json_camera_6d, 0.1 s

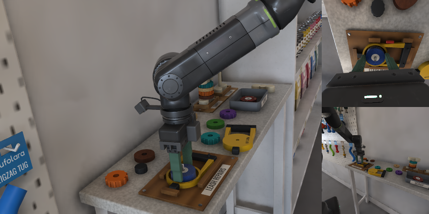R 50 139 735, 12 94 33, 39 -35 85, 57. Base. Camera 416, -11 -94 -34
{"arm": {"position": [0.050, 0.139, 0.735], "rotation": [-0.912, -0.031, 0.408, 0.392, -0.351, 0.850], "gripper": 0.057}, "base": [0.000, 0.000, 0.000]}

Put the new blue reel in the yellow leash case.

{"arm": {"position": [0.050, 0.140, 0.734], "rotation": [-0.913, -0.038, 0.406, 0.392, -0.352, 0.850], "gripper": 0.069}, "base": [0.000, 0.000, 0.000]}
